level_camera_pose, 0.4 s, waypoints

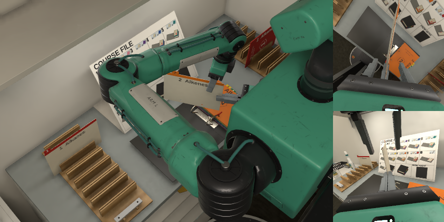R 186 1054 866, -96 10 26, 26 0 96, 0. L 152 981 877, -17 98 4, 27 0 96, 62. Base. Camera 2086, 0 79 61, 100 0 0
R546764467404510526526500596000 L538745469483598504527500596062 B500500500

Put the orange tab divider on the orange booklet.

R554766471406507532533521592000 L538736469483598504527500596110
